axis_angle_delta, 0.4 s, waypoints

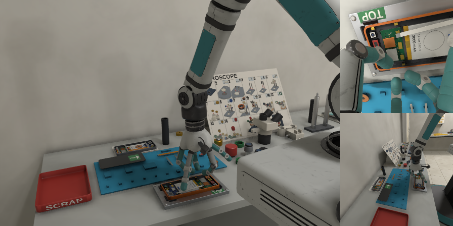R 481 87 37, -8 -4 -100, 95 29 -9, 26, tips 0 -21 133, 112 -37 130, 12 17 133, -12 17 133, -112 -37 129. Base. Camera -198 530 501, 85 -43 -31, -46 -88 -4

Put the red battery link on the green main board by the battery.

position: 5.7 -4.1 0.0; rotation: 0.07 -0.05 1.00 25.3; gripper: 2.6; thumb: 0.0 0.0 0.0; index: 0.0 0.0 0.0; middle: 0.0 0.0 0.0; ring: 0.0 0.0 0.0; little: 0.0 0.0 0.0
